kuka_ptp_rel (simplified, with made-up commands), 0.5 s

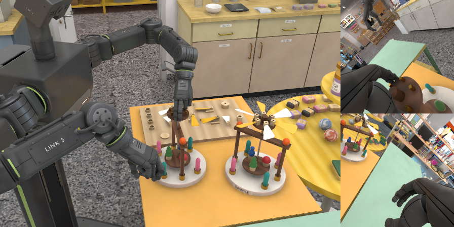R joints 112 75 -95 129 78 -73 47, 454 -251 334, 0 0 -100, 99 17 0, 30, tips 12 18 104, 20 61 105, 6 60 105, -8 34 55, -18 33 50. L joints 96 61 -93 115 113 -57 -31, 441 143 268, -2 -2 -100, -18 98 -2, 71, tips 14 1 105, 20 -83 106, 5 -83 106, -8 -36 47, -18 -35 43. Torso joints 782. Base. Camera 668 -802 909, -22 80 -56, 97 26 -1

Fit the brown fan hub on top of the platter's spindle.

R: GRIP(30.0)
L: PTP_REL {A1 -1.21, A2 0.08, A3 -0.49, A4 0.49, A5 -1.71, A6 1.28, A7 -0.64}
L: GRIP(56.6)
L: SET_thumb({thumb_x -1.6, thumb_y 0.2, thumb_z 0.1})
